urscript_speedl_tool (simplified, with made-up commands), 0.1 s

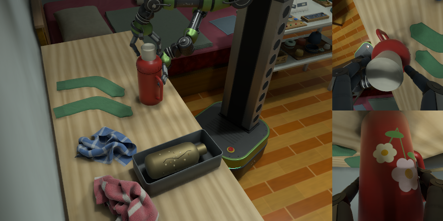R -73 841 1151, -51 50 -70, 81 1 -59, 106, tips 0 -60 145, 12 63 147, -12 63 147. L -78 691 1148, 19 98 -1, -98 19 7, 73, tips 0 45 145, 12 -45 147, -12 -45 146. Base. Camera 959, 0 67 74, 100 0 0

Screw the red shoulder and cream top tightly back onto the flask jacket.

right: speedl(in_tool([0.000, 0.000, 0.000, 0.00, 0.00, 0.00]), a=5)
right: rq_move(71)
right: set_thumb([0.000, 0.000, 0.000])
right: set_index([0.000, 0.000, 0.000])
right: set_middle([0.000, 0.000, 0.000])
left: speedl(in_tool([0.000, 0.000, 0.000, 0.00, 0.03, 0.14]), a=5)
left: rq_move(161)
left: set_thumb([0.000, -0.015, 0.000])
left: set_index([0.000, 0.021, 0.000])
left: set_middle([0.000, 0.018, 0.000])
set_base([0.000, 0.000, 0.00])
